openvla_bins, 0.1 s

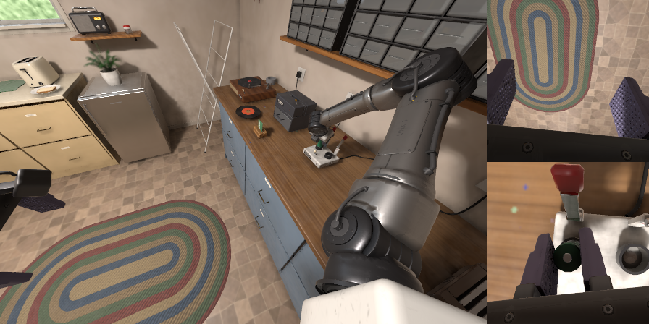R 393 -115 804, 51 27 82, 58 59 -56, 24. L -321 114 243, 9 59 81, 21 78 -59, 94. Base. Camera 598, 0 -69 -72

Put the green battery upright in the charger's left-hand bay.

128 130 130 128 128 128 0 128 128 128 128 128 128 255 128 128 128
